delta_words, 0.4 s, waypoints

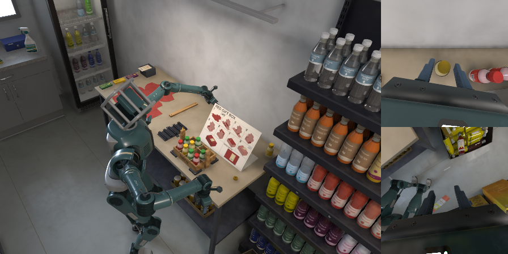R 96 1308 879, 0 100 0, 41 0 -91, 48. L 248 1361 1868, 55 79 27, 44 0 -90, 48. Base. Camera 2331, 2 65 76, 100 -3 0

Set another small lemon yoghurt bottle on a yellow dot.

R right 0 L down 8 tipaway 0 close 22 B500500500
